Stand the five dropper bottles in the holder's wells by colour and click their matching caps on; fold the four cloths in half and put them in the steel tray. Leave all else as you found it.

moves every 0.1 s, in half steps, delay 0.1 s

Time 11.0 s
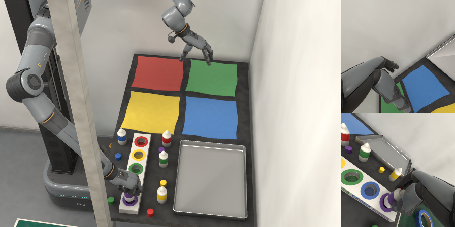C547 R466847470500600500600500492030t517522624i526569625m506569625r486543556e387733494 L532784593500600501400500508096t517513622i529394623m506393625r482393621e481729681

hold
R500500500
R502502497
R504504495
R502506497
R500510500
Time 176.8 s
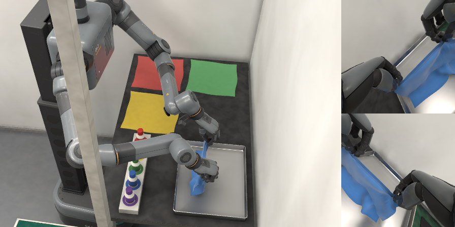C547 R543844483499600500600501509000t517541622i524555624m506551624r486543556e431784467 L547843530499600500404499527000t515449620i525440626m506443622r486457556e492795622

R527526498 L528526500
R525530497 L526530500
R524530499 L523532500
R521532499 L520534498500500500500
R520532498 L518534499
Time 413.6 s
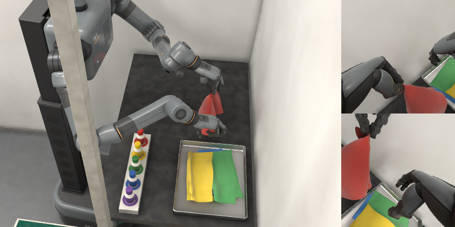C547 R546822523520598502597480510060t517508624i527585625m506585625r487540567e429798493 L550800562524597495405524521000t516465622i524451624m506449621r486457556e484790649

hold
hold
hold
hold
hold
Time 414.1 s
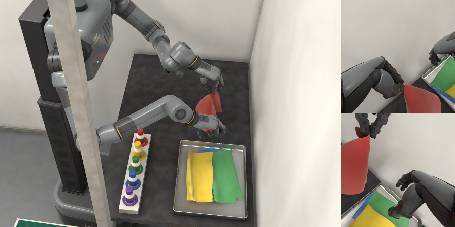C547 R546822523520598502597480510060t517508624i527585625m506585625r487540567e429798493 L550800562524597495405524521000t516465622i524451624m506449621r486457556e484790649

hold
hold
hold
hold
hold
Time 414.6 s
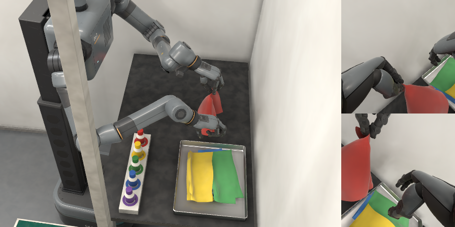C547 R546822523520598502597480510060t517508624i527585625m506585625r487540567e429798493 L550800562524597495405524521000t516465622i524451624m506449621r486457556e484790649

hold
hold
hold
hold
hold
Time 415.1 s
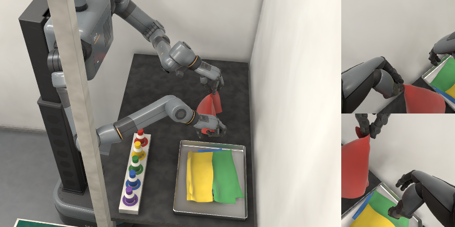C547 R546822523520598502597480510060t517508624i527585625m506585625r487540567e429798493 L550800562524597495405524521000t516465622i524451624m506449621r486457556e484790649

hold
hold
hold
hold
hold
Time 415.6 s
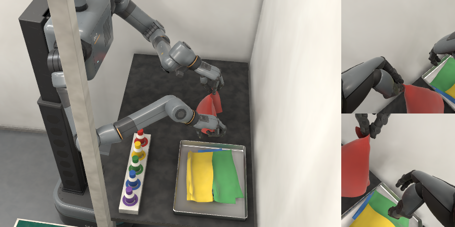C547 R546822523520598502597480510060t517508624i527585625m506585625r487540567e429798493 L550800562524597495405524521000t516465622i524451624m506449621r486457556e484790649

hold
hold
hold
hold
hold
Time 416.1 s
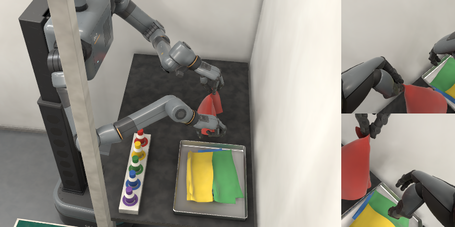C547 R546822523520598502597480510060t517508624i527585625m506585625r487540567e429798493 L550800562524597495405524521000t516465622i524451624m506449621r486457556e484790649

hold
hold
hold
hold
hold
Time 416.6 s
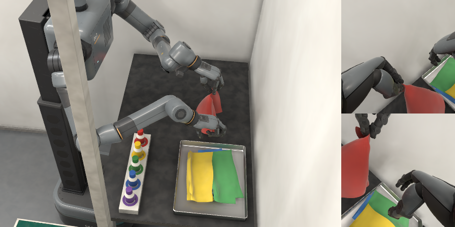C547 R546822523520598502597480510060t517508624i527585625m506585625r487540567e429798493 L550800562524597495405524521000t516465622i524451624m506449621r486457556e484790649

hold
hold
hold
hold
hold
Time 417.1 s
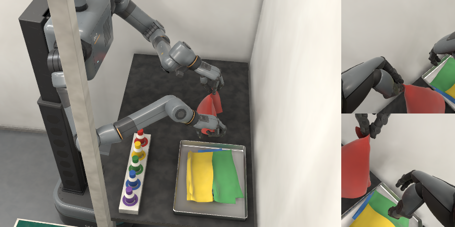C547 R546822523520598502597480510060t517508624i527585625m506585625r487540567e429798493 L550800562524597495405524521000t516465622i524451624m506449621r486457556e484790649

hold
hold
hold
hold
L500498500e481518485
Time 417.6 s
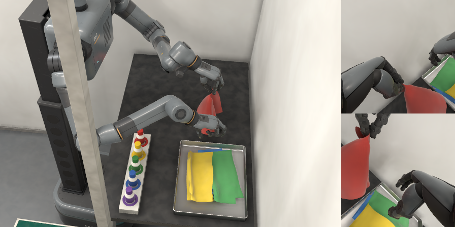C547 R546822523520598502597480510060t517508624i527585625m506585625r487540567e429798493 L550800562524597495405524521000t516465622i524451624m506449621r486457556e484790649

Le465534467
Le457538461
L500500500e460532463
Le476518478
hold
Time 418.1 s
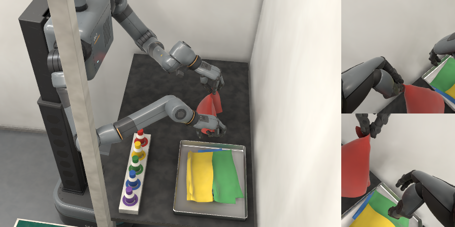C547 R546822523520598502597480510060t517508624i527585625m506585625r487540567e429798493 L550800562523597495405524521000t516465622i524451624m506449621r486457556e475798641

hold
hold
L504502501
L510502503
L515502507
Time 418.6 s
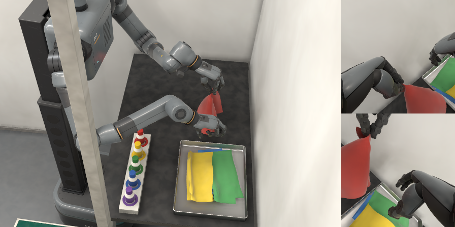C547 R546822523520598502597480510060t517508624i527585625m506585625r487540567e429798493 L552800562523597495405524521000t516465622i524451624m506449621r486457556e476798641

L519504508
L524506509499500502500
L528508510500500503500
L534508512500500503500
L534510512
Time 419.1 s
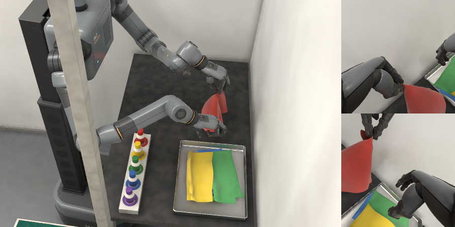C547 R546822523520598502597480510060t517508624i527585625m506585625r487540567e429798493 L559802565522598495405522521000t516465622i524451624m506449621r486457556e478796641

L528518512
L520526511500500503500
R499500502 L500530510
L481528508
L467522509
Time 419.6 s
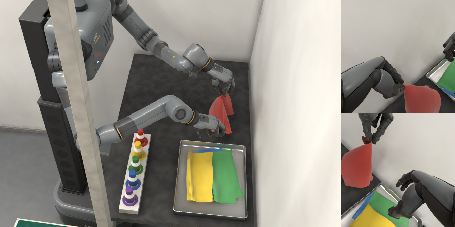C547 R546823523520598502597480510060t517508624i527585625m506585625r487540567e429798493 L561809568520598496404521521000t516465622i524451624m506449621r486457556e476797643

L461516510
L460514509500500503500
L460514509
L461516510500500503500
L461516510
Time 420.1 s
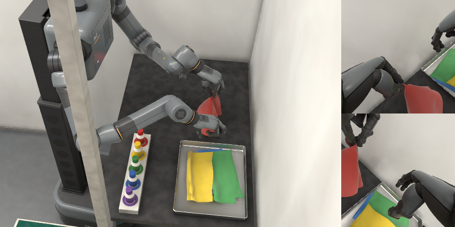C547 R546823523520598502597480510060t517508624i527585625m506585625r487540567e429798493 L550813571519598496404519521000t516465622i524451624m506449621r486457556e468801647

L460514509500500503500e477506520
L463514511
L475520518502500504500
L490524525
L502524532502500504500
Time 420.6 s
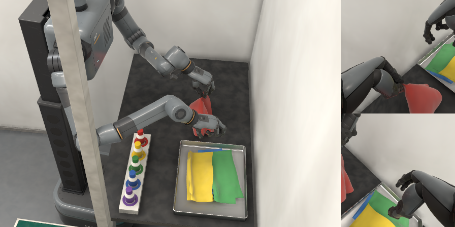C547 R546823523520598502597480510060t517508624i527585625m506585625r487540567e429798493 L543818575517599496404517521000t516465622i524451624m506449621r486457556e462802653

L510522536501500506500
L511520537
L511518537500500503500
L510516539502500504500
R500500500 L513516538502500504500
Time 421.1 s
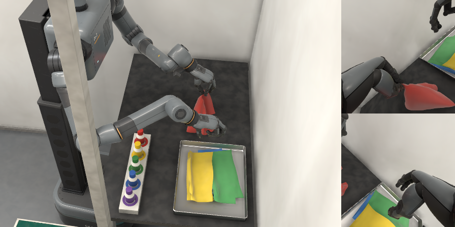C547 R546823523520598502597480510060t517508624i527585625m506585625r487540567e429798493 L545824585513599497403513521000t516465622i524451624m506449622r486457556e459802659

R502502504 L511518537500500503500
R501506508 L511522537500500503500
R503510512499500502500 L508524535500500503500
R503512515499500504500 L508524535500500503500
R505514519501500506500 L509526533500500503500
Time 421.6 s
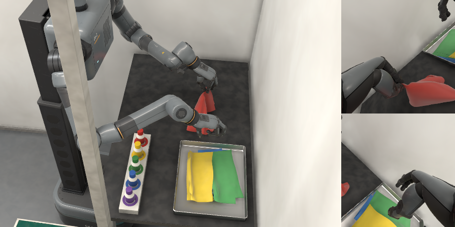C547 R547825525519598502598481510060t517508624i527585625m506585625r487540567e430799495 L548830595509600498403510521000t516465622i524451624m506449622r486457556e457800665

R505518522501500506500 L508526532500500503500
R506520525498500506500 L507526533502500504500e497492520
R504518524498500506500 L508528532e497492520
R504516524499500504500 L506528531500500503500
R504518524499500504500 L506528531
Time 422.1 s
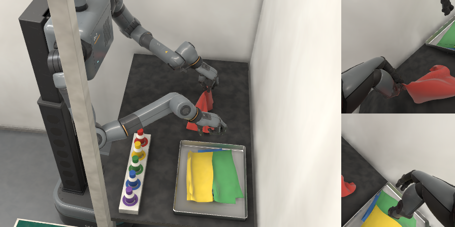C547 R548830532513599501599487510060t517508624i527585625m506585625r487540567e434799499 L550838604506600498403507522000t516465622i524451624m506448622r486457556e455799669

R505518522501500506500 L506528531500500503500
R504516521501500506500 L506532531
R503514518499500504500 L506534528500500503500
R502514517499500504500 L504534524502500504500
R502512517 L504532521
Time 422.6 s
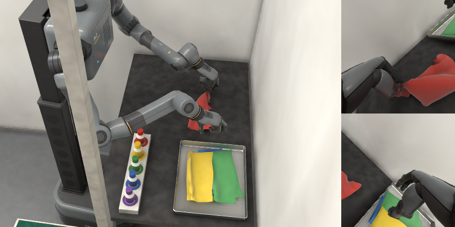C547 R549834537508600501599492510060t517508624i527585625m506585625r487540567e438800503 L552846612503600499402504522000t516465622i524451624m506448622r486457556e454798672

R502512514500500503500 L504530521500500503500
R500510513499500504500 L502528520
R501510511 L503524515
R501508511500500503500 L503522515502500501500
R501506508 L503518512500500503500
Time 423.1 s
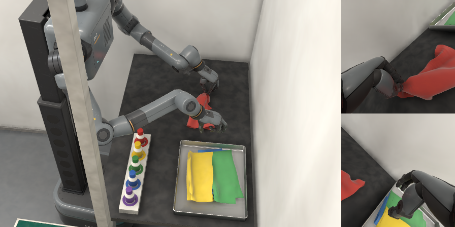C547 R549837541506600500599494510060t517508624i527585625m506585625r487540567e439800505 L553853617502600499402502522000t516465622i524451624m506448622r486457556e453797672

R501506506 L501514511
R501506506499500502500 L501512508
R499504504 L502510507
R499502504 L501508506502500501500
hold
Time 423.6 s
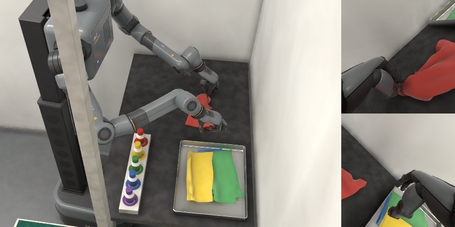C547 R549838542504600500599496510060t517508624i527585625m506585625r487540567e440800506 L553857620500600500402500522000t516465622i524451624m506448622r486457556e454797673

hold
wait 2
R499502504
R497504510501500498500
R495506519501500496500
R493508525501500496500
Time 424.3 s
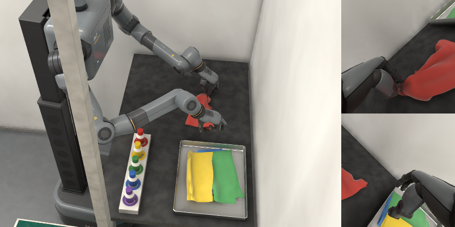C547 R549839544505600500599495510060t517508624i527585625m506585625r487540567e440801507 L553857620500600500402500522000t516465622i524451624m506448622r486457556e454797673

R489512530501500493500
R488516537501500493500
R488518544502500491500
R485520547502502488500
R484522552502500488500
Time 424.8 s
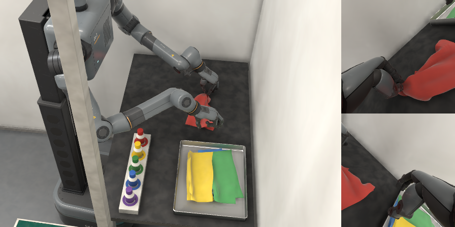C547 R546843554512599501599488510060t517508624i527585625m506585625r487540567e435804513 L553857620500600500402500522000t516465622i524451624m506448622r486457556e454797673

R483522553502500488500e488506511
R484522556502500488500e496502502
R484522552502500488500e499500502
R484524552502500488500e503498500
R483526550502500488500e508498499
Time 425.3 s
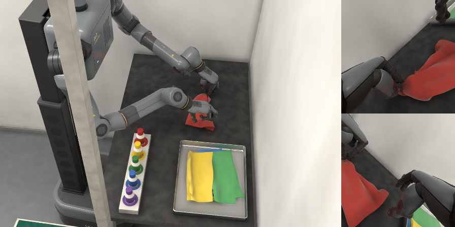C547 R543848568522597502597478509060t517508624i527585625m506585625r487540567e433805515 L553857620500600500402500522000t516465622i524451624m506448622r486457556e454797673

R484526546e504502508
R486526540501500496500e498504522
R488526534501500496500
R489526530
R488524524501498498500
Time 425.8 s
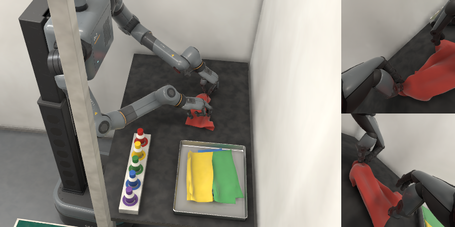C547 R539855580529596502595471509060t517508624i527585625m506585625r487540567e434805519 L553857620500600500402500522000t516465622i524451624m506448622r486457556e454797673

R492522519501500498500
R494520511501500498500
R498518506
R499514502
R500508500
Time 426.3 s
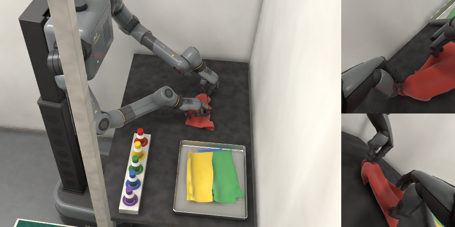C547 R537862584530595503595470509060t517508624i527585625m506585625r487540567e433806523 L553857620500600500402500522000t516465622i524451624m506448622r486457556e454797673

R500506500
hold
hold
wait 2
R501502498
R501504498
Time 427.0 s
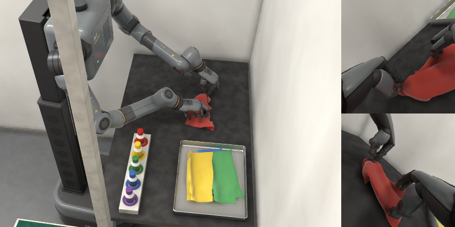C547 R537863584530595503595470509060t517508624i527585625m506585625r487540567e433806523 L553857620500600500402500522000t516465622i524451624m506448622r486457556e454797673

R502504501
R502504501
R500504500
R500504500
Rt500501500
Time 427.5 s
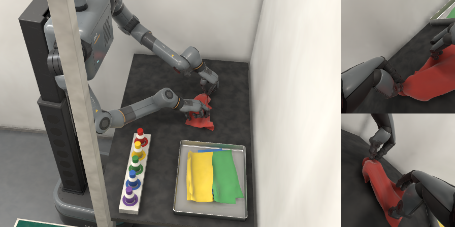C547 R538864584530595503595470509060t517508624i527585625m506585625r487540567e434806524 L553857620500600500402500522000t516465622i524451624m506448622r486457556e454797673

hold
hold
R501504498
Rt501501500
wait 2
R497504500 L497500500
R490504500 L492500501500498500500
R483504502 L483498502
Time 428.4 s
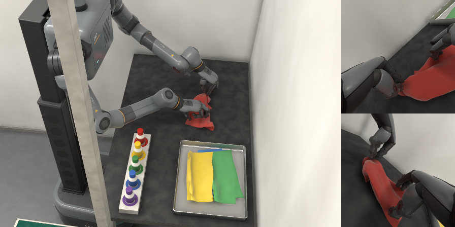C547 R537864584530595503595470509058t517510623i527585625m506585625r487540567e433806523 L552857620500600500402500521000t516465622i524451624m506448622r486457556e453797673

R478504503 L478498503
R470502502t501497500 L473498502
R466502501t500496500 L470498502
R463502501t500495500 L465498503
R459502503t500494500 L462498503500498500500
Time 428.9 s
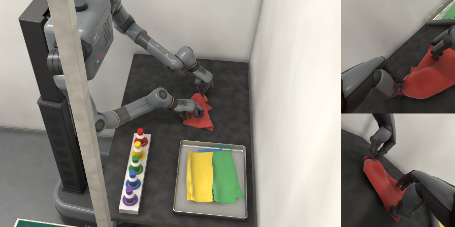C547 R529864585530595504595470509056t517512623i527585625m506585625r487540567e427807522 L545857620500600500402500521000t516465622i524451624m506448622r486457556e446797675

R458502502 L462498503
R458502502t500493500 L462498500
R458504502 L462498500499498502500e472494513
R459504503t499493500 L462498503
R459504503e476502488 L462498503
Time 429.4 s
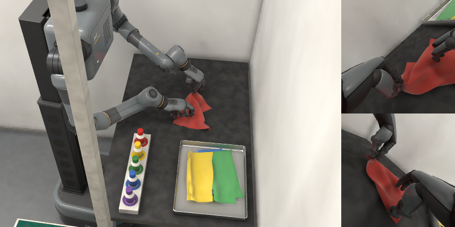C547 R519864586530595504595469509058t517510623i527585625m506585625r487540567e420808520 L535856621500600500402500519000t516465622i524451624m506448622r486457556e439797677

R458504502e474500487 L462498503
R458504502t500492500e472500490 L462498503500498500500
R458504502 L465498503
R462504503t500492500 L468498502
R466506501 L470496502
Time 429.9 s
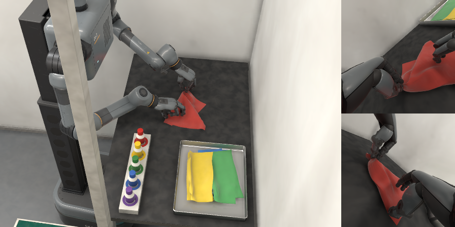C547 R508864587530595504595469509059t516509624i527585625m506585625r487540567e411808518 L524856622500600500402500519000t516465622i524451624m506448622r486457556e428795680

R470506502 L473498502
R473506502t501492500 L476498501500498500500
R476506501t501491500 L480500502
R479506501 L484500500
R483506499t501490499 L487498500
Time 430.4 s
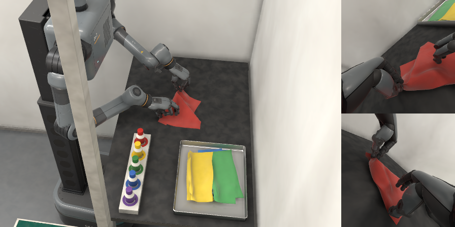C547 R502864587530595504595469509058t517510624i527585625m506585625r487540567e407808517 L518855622500600500402500518000t516465622i524451624m506448622r486457556e423794681

R487506500 L492500501
Rt500489499 L497500500
hold
hold
R496500499
R496494499t500489499
